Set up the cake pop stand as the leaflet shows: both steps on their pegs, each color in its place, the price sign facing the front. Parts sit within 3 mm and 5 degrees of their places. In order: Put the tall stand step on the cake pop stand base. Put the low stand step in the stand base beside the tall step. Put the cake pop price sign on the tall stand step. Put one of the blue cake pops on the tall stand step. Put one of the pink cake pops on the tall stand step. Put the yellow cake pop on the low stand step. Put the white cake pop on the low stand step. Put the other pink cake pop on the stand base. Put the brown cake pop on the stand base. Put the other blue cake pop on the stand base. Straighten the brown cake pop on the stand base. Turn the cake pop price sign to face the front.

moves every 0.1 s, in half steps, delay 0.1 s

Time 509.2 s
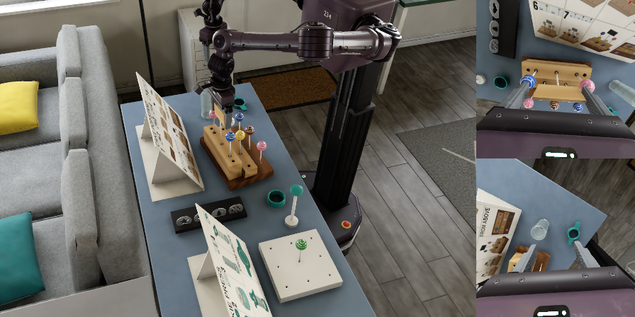C547 R477756625500600500564500577070e500673694 L486763540499600498455501590100e553671514

hold
L500498503500500500497
L494498505
hold
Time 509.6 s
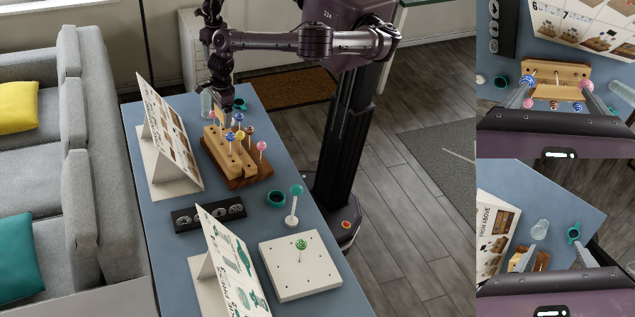C547 R477756625500600500564500577070e500673694 L485763541499600498455501590100e553671514

L501500502501500502500
L504500499501500502497
hold
L504498499500500500497
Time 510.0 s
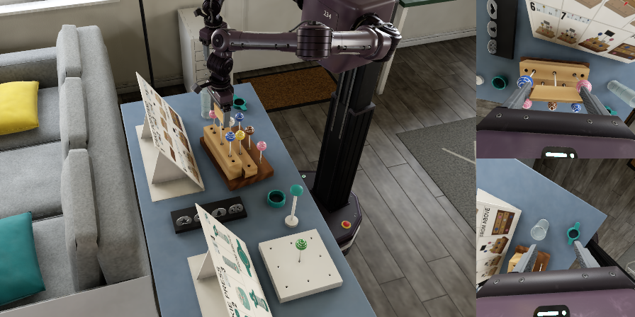C547 R477756625500600500564500576070e500673694 L485763541498600498456501590094e552671515

hold
L503498500500500500497
hold
L504498499500500500497
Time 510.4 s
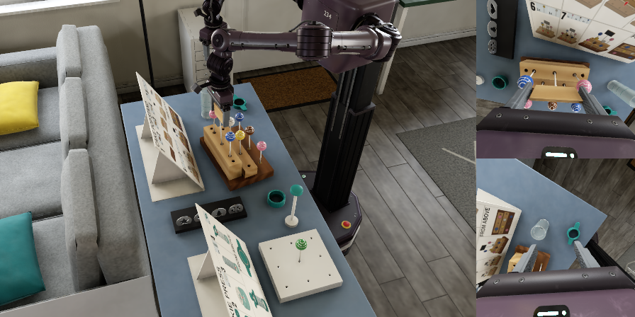C547 R477756625500600500564500577070e500673694 L485763541499600498456501590088e552671515

hold
L504498499500500500497
hold
L503500500501500502497
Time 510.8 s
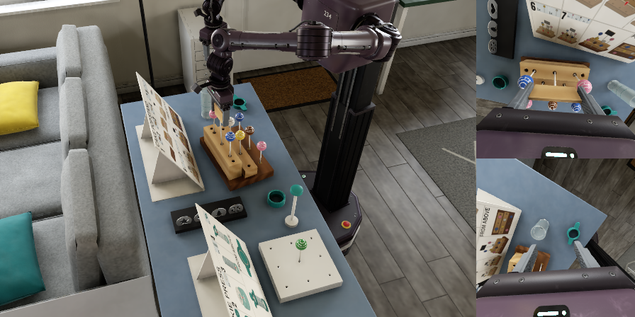C547 R477756625500600500564500577070e500673694 L485763541499600498456501590082e552671515

hold
hold
hold
hold
L506496500500500503500
